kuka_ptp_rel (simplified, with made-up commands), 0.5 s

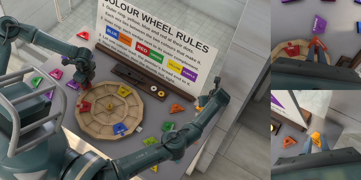R joints 88 32 -101 28 -61 65 130, 687 -363 53, 33 27 -90, 64 -77 1, 27. L joints 114 28 -124 103 -76 68 -18, 454 134 65, 3 6 -100, 99 11 4, 12. Torso joints 355. Base. Camera -205 -528 1401, 47 29 -83, 56 -83 4

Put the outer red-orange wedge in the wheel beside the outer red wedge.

R: PTP_REL {A1 -0.06, A2 0.02, A3 0.00, A4 0.06, A5 -0.01, A6 -0.09, A7 0.01}
L: PTP_REL {A1 0.40, A2 -7.81, A3 -1.43, A4 0.60, A5 2.26, A6 -1.81, A7 30.91}
L: GRIP(8.1)
SET_torso({t1 0.8})
